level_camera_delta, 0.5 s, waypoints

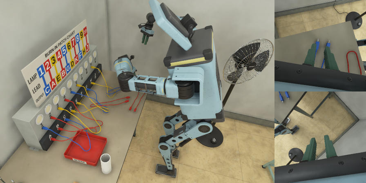R 102 802 1531, -19 97 -16, -65 0 76, 22. L 17 952 1265, 35 87 35, 73 -2 -68, 22. Base. Camera 1016, 3 67 74, 100 -5 0

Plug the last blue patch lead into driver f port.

R499500500500500500500 L501546511500499501500 B500500500
